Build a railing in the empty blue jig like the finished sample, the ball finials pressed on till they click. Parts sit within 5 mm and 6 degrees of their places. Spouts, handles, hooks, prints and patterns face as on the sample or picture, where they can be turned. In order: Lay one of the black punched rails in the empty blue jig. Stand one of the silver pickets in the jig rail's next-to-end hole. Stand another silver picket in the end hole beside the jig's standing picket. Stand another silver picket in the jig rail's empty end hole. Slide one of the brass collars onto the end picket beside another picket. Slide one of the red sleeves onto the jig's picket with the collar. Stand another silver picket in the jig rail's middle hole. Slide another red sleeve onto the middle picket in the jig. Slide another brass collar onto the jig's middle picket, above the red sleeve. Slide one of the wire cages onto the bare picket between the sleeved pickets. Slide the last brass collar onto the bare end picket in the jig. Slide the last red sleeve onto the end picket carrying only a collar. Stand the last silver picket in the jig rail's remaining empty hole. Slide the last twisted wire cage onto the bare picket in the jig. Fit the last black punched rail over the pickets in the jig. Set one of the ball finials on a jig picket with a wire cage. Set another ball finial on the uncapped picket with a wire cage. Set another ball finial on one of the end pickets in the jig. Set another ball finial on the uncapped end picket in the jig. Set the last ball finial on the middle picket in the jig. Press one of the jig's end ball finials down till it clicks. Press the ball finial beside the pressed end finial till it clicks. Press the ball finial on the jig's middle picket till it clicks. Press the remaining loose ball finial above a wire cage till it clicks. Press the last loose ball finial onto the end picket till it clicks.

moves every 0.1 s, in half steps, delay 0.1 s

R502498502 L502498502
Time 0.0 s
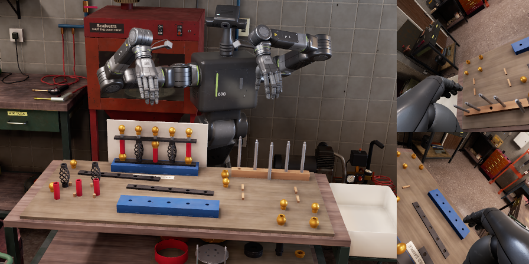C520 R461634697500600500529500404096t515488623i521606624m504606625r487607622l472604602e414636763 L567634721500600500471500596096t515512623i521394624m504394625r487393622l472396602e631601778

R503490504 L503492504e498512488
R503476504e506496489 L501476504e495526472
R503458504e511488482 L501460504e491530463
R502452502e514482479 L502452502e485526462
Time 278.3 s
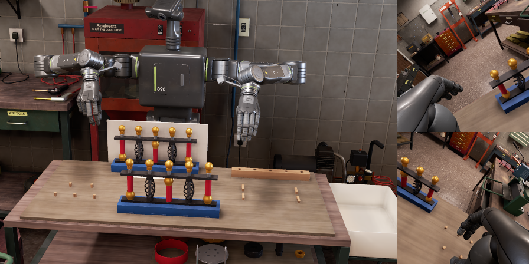C520 R413653687514599499492500400038t515520624i524573625m506573625r490540566l479539559e349624762 L540654656490597480505521598096t515512623i521396625m504394625r488394622l472397603e600621748

hold
hold
hold
hold
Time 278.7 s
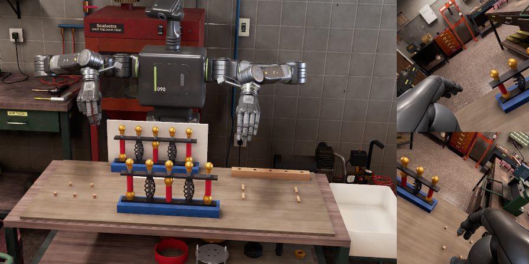C520 R413653687514599499492500400038t515520624i524573625m506573625r490540566l479539559e349624762 L540653656490597480505521598096t515512623i521396625m504394625r488393622l471396602e600621748

hold
hold
hold
hold
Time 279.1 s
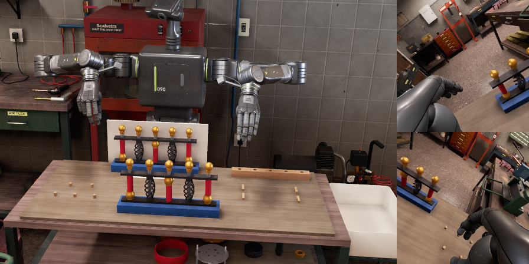C520 R413653687514599499492500400038t515520624i524573625m506573625r490540566l479539559e349624762 L540653656490597480505521598096t515512623i521396625m504394625r488393622l471396602e600621748

hold
hold
hold
hold
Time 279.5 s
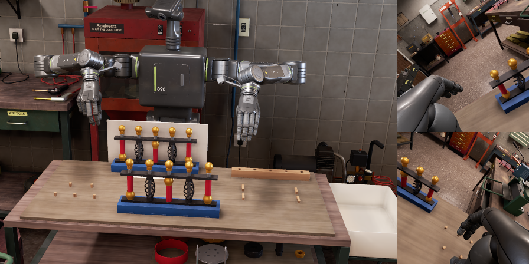C520 R413653687514599499492500400038t515520624i524573625m506573625r490540566l479539559e349624762 L540653656490597480505521598096t515512623i521396625m504394625r488393622l471396602e600621748

done
